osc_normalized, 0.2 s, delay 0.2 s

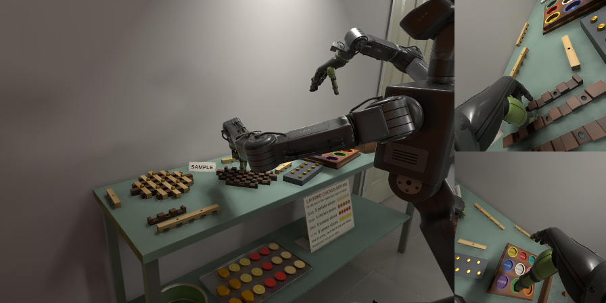R 463 -103 328, 1 0 -100, 100 0 1, 96, tips 15 -12 123, 21 106 124, 4 106 125, -13 107 122, -28 104 102. L 582 222 23, -2 -2 -100, -62 79 0, 12, tips 15 -28 124, 15 -65 125, 6 -45 63, -10 -43 56, -22 -41 52. Base. Camera -297 968 484, 76 -57 -32, -60 -80 0

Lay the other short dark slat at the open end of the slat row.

[0.000, 0.000, 0.000, 0.000, 0.000, 0.000, -1.00, 0.000, 0.000, 0.000, 0.000, 0.000, 0.000, 0.000, 0.000, 0.000, 0.000, 0.000, 0.000, 0.000, 0.000, 0.000, -0.004, 0.009, 0.140, 0.000, 0.003, 0.014, 0.67, 0.006, 0.023, 0.000, 0.000, -0.019, 0.000, 0.000, 0.004, 0.035, 0.000, 0.015, 0.025, 0.005, 0.012, 0.018, 0.000, 0.000, 0.000]
